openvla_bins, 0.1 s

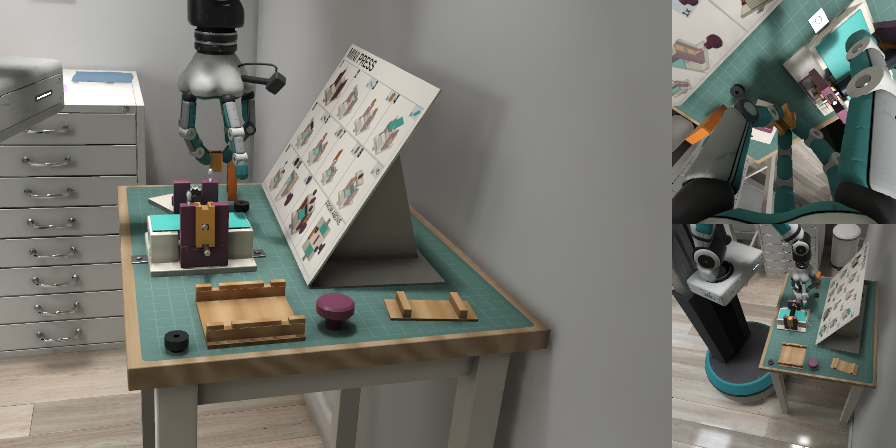R -179 -104 1062, -7 93 36, -97 2 -22, 17, tips 0 -15 146, 93 -30 143, 10 14 146, -9 15 146, -91 -30 144. Base. Camera 411, 7 -93 -35

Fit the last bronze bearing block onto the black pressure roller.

124 126 122 126 147 135 3 128 128 128 127 128 129 128 128 128 128 128 128 128 128 128 128 128 128
